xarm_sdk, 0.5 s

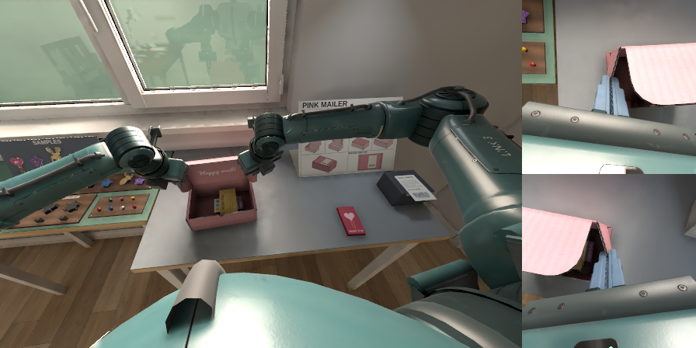R 505 -108 169, 43 6 -90, 31 -95 8, 2. L 520 119 170, 43 -9 -90, -34 -94 -7, 2. Base. Head -15 45. Camera 108 -21 560, 68 -18 -71, -26 -97 0
right.set_servo_cartesian([504.8, -107.8, 169.3, 175.0, -25.2, 20.2])
right.set_gripper_position(16)
left.set_servo_cartesian([520.2, 119.1, 169.8, -175.7, -25.8, -21.7])
left.set_gripper_position(15)
base.move(0.0, 0.0, 0.0)
head.move(-15.0, 44.9)

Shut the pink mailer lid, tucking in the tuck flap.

right.set_servo_cartesian([482.1, -85.9, 149.4, 182.4, -40.2, -10.2])
right.set_gripper_position(22)
left.set_servo_cartesian([496.8, 102.9, 149.2, -182.7, -40.3, 4.2])
left.set_gripper_position(22)
